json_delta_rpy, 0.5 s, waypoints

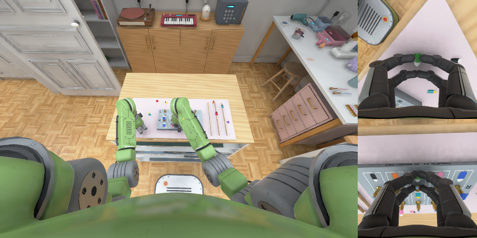R 468 2 50, 14 0 -99, 0 100 0, 0, tips 18 -5 146, 18 8 146, -18 12 147, -18 -12 147. L 448 262 17, 2 -2 -100, 71 71 0, 8, tips 19 12 131, 18 -12 131, -18 -6 130, -18 6 130. Base. Camera 98 2 781, 48 1 -87, 2 -100 0

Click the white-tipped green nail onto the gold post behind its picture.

{"right": {"position": {"x": -3.7, "y": 0.1, "z": 5.8}, "thumb": {"thumb_x": 0.0, "thumb_y": 2.4, "thumb_z": -1.2}, "index": {"index_x": 0.0, "index_y": -4.1, "index_z": -2.0}, "middle": {"middle_x": 0.0, "middle_y": -7.0, "middle_z": -2.4}, "ring": {"ring_x": 0.0, "ring_y": 7.0, "ring_z": -2.5}}, "left": {"position": {"x": 0.1, "y": 0.0, "z": 0.0}, "grip": 0.00, "thumb": {"thumb_x": 0.0, "thumb_y": -6.7, "thumb_z": -4.6}, "index": {"index_x": 0.0, "index_y": 7.3, "index_z": -3.4}, "middle": {"middle_x": 0.0, "middle_y": 7.4, "middle_z": -4.1}, "ring": {"ring_x": 0.0, "ring_y": -6.5, "ring_z": -3.8}}, "base": {"forward": 0.0, "left": 0.2, "turn_left": 0.0}}
